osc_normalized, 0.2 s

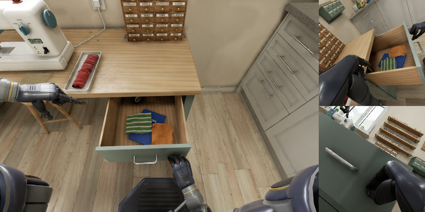R 276 -48 77, 76 32 -57, 52 21 82, 0, tips 14 36 123, 19 46 124, 7 43 68, -10 41 61, -21 40 55. L 390 350 310, 3 -18 -98, -46 87 -17, 71, tips 15 12 123, 15 -106 124, 7 -44 74, -10 -40 66, -21 -39 60. Base. Head 0 55. Camera 102 2 745, 57 0 -82, 0 -100 0

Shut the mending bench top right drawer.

[0.036, 0.001, -0.004, 0.000, 0.000, -0.006, 1.00, 0.000, 0.000, 0.000, 0.000, 0.000, 0.000, 0.000, 0.000, 0.000, 0.000, 0.000, 0.000, 0.000, 0.000, 0.000, 0.000, 0.000, 0.000, 0.000, 0.000, 0.000, -0.49, 0.000, 0.000, 0.000, 0.000, 0.000, 0.000, 0.000, 0.000, 0.000, 0.000, 0.000, 0.000, 0.000, 0.000, 0.000, 0.000, 0.000, 0.000, 0.000, 0.000]
